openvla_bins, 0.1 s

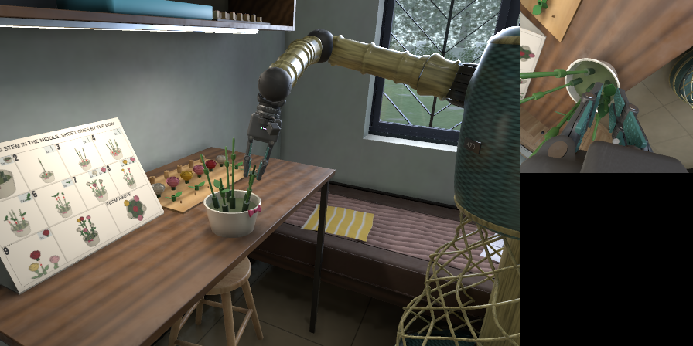R -17 -7 1015, -24 95 19, 97 23 5, 23. Camera 493, 2 -94 -34

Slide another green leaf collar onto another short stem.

128 128 128 128 128 128 78
